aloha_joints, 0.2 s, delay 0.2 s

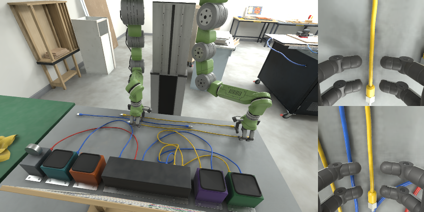R joints -12 -29 21 106 138 123 155, 305 -146 14, -2 1 -100, 99 -10 -2, 23, tips 19 -20 131, 18 20 131, -18 19 130, -18 -19 131. L joints 49 -1 8 94 136 126 87, 314 466 14, 0 -1 -100, -100 0 0, 22, tips 18 19 130, 18 -19 131, -18 -19 131, -18 20 130. Torso joints 811. Base. Camera 947 52 662, -79 -9 -61, -13 99 3
[0.855, -0.026, 0.138, 1.642, 2.370, 2.195, 1.514, 0.18, 0.018, 0.019, 0.130, 0.018, -0.019, 0.131, -0.018, -0.019, 0.131, -0.018, 0.020, 0.130, -0.206, -0.514, 0.364, 1.858, 2.413, 2.143, 2.712, 0.18, 0.019, -0.020, 0.131, 0.018, 0.020, 0.131, -0.018, 0.019, 0.130, -0.018, -0.019, 0.131, 0.811, 0.000, 0.000, 0.000]

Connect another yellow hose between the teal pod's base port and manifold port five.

[0.865, -0.004, 0.108, 1.604, 2.417, 2.113, 1.553, 0.08, 0.019, 0.014, 0.130, 0.018, -0.011, 0.131, -0.018, -0.012, 0.131, -0.018, 0.012, 0.130, -0.181, -0.505, 0.329, 1.837, 2.450, 2.070, 2.727, 0.08, 0.019, -0.014, 0.130, 0.018, 0.012, 0.131, -0.018, 0.013, 0.130, -0.018, -0.012, 0.131, 0.811, 0.000, 0.000, 0.000]
